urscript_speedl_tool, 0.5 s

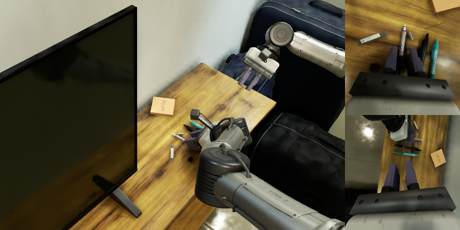R 273 780 872, -50 70 -50, -86 -36 36, 17. L 126 936 771, -61 69 38, 53 0 85, 24. Camera 958, 5 73 68, 100 -7 0

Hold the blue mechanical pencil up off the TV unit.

speedl(in_tool([0.000, 0.000, 0.001, 0.00, 0.00, 0.00]), a=5) # right
rq_move(209) # right
speedl(in_tool([0.000, 0.000, 0.000, 0.00, 0.00, 0.00]), a=5) # left
rq_move(236) # left
